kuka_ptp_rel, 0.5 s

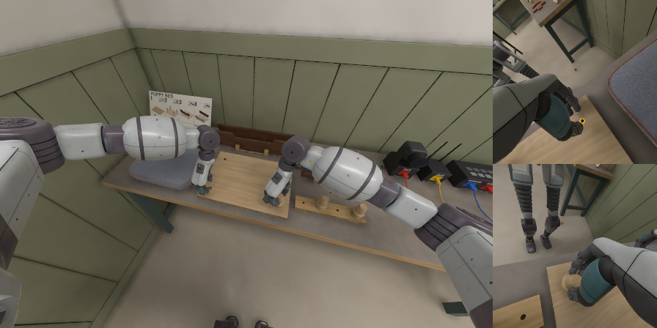R joints 60 40 -64 108 -101 89 114, 523 -105 900, 16 -24 -96, -58 76 -29, 28, tips 19 34 153, 34 81 154, 8 84 154. L joints 89 47 -102 102 91 -86 -140, 576 232 890, 28 -8 -96, 92 -25 29, 23, tips 21 -36 153, 33 -80 155, 9 -80 155. Torso joints 550. Base. Head 5 47. Camera 132 7 1529, 67 6 -74, 9 -100 0

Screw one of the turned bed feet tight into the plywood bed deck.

R: PTP_REL {A1 -2.66, A2 1.36, A3 2.61, A4 2.04, A5 -5.02, A6 -4.52, A7 19.32}
R: GRIP(33.6)
R: SET_thumb({thumb_x -3.3, thumb_y -19.9, thumb_z 4.6})
R: SET_index({index_x 0.8, index_y 9.8, index_z 1.6})
R: SET_middle({middle_x 0.1, middle_y 10.7, middle_z 1.9})
L: PTP_REL {A1 1.52, A2 -0.30, A3 -2.47, A4 2.02, A5 -5.23, A6 -1.77, A7 -16.76}
L: GRIP(44.7)
L: SET_thumb({thumb_x -0.1, thumb_y 8.3, thumb_z 0.0})
L: SET_index({index_x 0.0, index_y -8.6, index_z 0.0})
L: SET_middle({middle_x 0.0, middle_y -8.7, middle_z 0.0})
